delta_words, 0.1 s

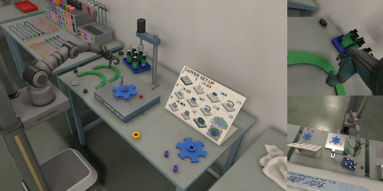R -219 1047 1642, 0 100 0, 76 0 65, 26, tips 13 13 91, 13 66 91, 5 37 63. Base. Camera 1082, 1 63 77, 100 -1 0

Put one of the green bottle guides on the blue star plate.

R right 2 down 13 away 1 tipaway 0 open 1t500500500i500499500m500500500 B500500500
